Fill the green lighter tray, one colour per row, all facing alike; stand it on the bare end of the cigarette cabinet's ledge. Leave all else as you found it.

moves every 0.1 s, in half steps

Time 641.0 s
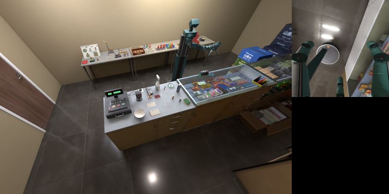C550 R836785778500600500500500400148t500416653i573542653m427542653e773744759

hold
R502498489499504498500
R508494473498510497500
R516488443495520493500
R524482408493532490500
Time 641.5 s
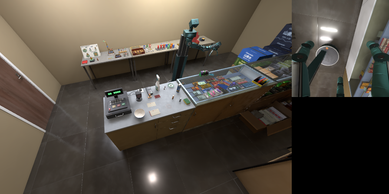C550 R839783769503600497489498401148t500416653i573542653m427542653e772744756

R524478384492542488500
R521474376493544486500
R513472374493544486500
R507472373493546486500
R500474374493546486500
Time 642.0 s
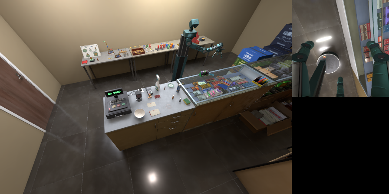C550 R844776735513598487448496415148t500416653i573542653m427542653e770747742

R495474372493544486500
R487476373491542484500
R480478373493544483500
R474478374493544483500
R468478376491542484500
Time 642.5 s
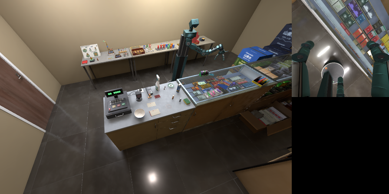C550 R840770703519595476420501440148t500416653i573542653m427542653e764751728

R460480379491542484500
R454480381490542482500
R446482384490540482500
R440480386490540482500
R435480389490540482500
